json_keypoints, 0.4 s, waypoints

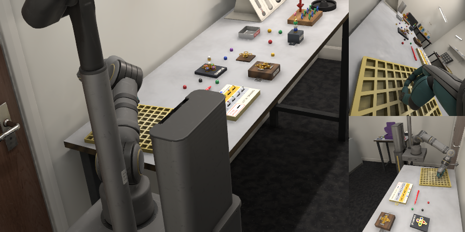R 375 -452 883, -3 -3 -100, -62 -78 4, 0, tips 15 32 90, 16 45 92, 6 37 54. Base. Camera -741 891 1844, 50 -71 -50, -85 -52 -11
{"arm": {"points": [378.5, -447.8, 1003.3, 381.1, -444.0, 883.0, 368.7, -459.7, 883.9], "thumb": [14.6, 31.7, 89.9], "index": [16.1, 44.8, 91.7], "middle": [5.6, 37.5, 53.9]}, "base": [0.0, 0.0, 0.000]}

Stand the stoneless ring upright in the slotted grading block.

{"arm": {"points": [369.0, -443.2, 1053.1, 372.0, -439.0, 932.8, 360.6, -455.4, 933.6], "thumb": [15.5, 35.0, 88.9], "index": [16.0, 41.9, 89.8], "middle": [5.6, 37.5, 53.8]}, "base": [0.1, 0.0, 0.000]}
